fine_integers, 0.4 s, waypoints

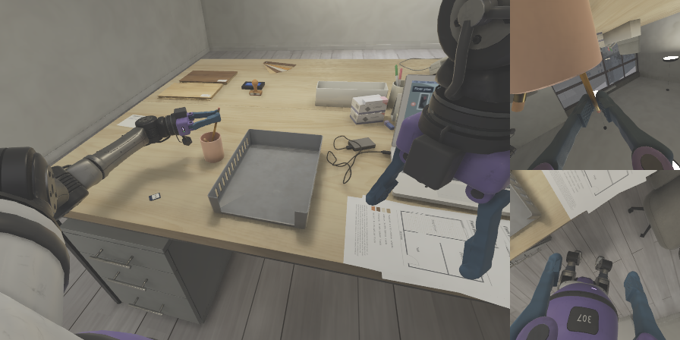R 444 31 276, 0 0 -100, 0 -100 0, 100. L 444 682 145, 96 -29 4, 29 96 0, 6. Camera 206 -53 519, 34 71 -62, 87 -49 -8
44370,3125,27636,-31415,0,12,10000,44353,68169,14542,2283,15232,-2300,588

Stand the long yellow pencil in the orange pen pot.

44369,3123,27631,-31415,0,14,10000,44351,68195,14582,2277,15254,-2295,4500
